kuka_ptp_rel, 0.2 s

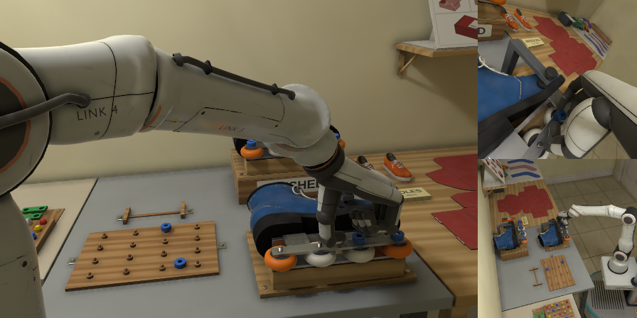R joints 29 -2 113 -38 44 32, 528 -302 93, 1 -1 -100, 57 -82 1, 15, tips 25 43 154, 25 95 158, 9 62 105, -14 57 94, -30 55 85. Torso joints 318. Base. Camera -110 -239 516, 90 20 -38, 19 -98 -5

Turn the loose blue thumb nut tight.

PTP_REL {A1 2.50, A2 0.77, A3 -0.72, A4 2.21, A5 -1.18, A6 -3.16}
GRIP(12.6)
